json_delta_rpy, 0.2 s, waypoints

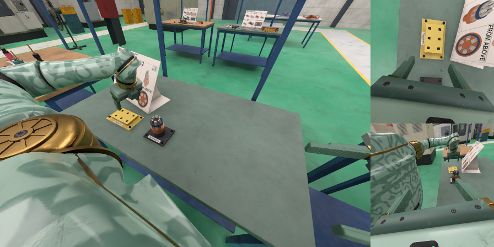R 333 -58 308, -42 89 -19, 90 44 6, 110. L 289 558 167, -5 44 -90, 99 10 0, 84. Camera 136 56 505, 50 48 -72, 69 -73 0

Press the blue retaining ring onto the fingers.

{"done": true}
